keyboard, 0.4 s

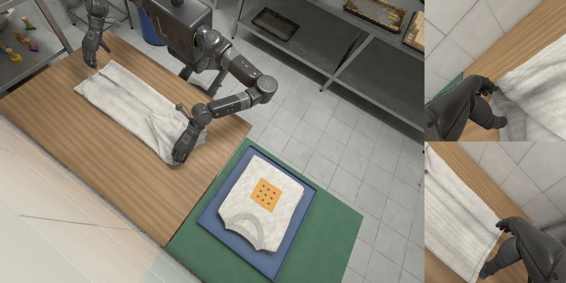R -451 839 800, 0 100 0, -40 0 -92, 96, tips 15 -12 123, 21 106 124, 4 106 125, -13 106 122, -27 101 104. L -35 911 361, -1 100 -3, 58 3 81, 65, tips 15 -7 125, 21 -87 125, 4 -87 125, -12 -88 121, -27 -90 109. Base. Camera 945, 10 91 41, 99 -11 0

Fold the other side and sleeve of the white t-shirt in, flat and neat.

L> f6 s1
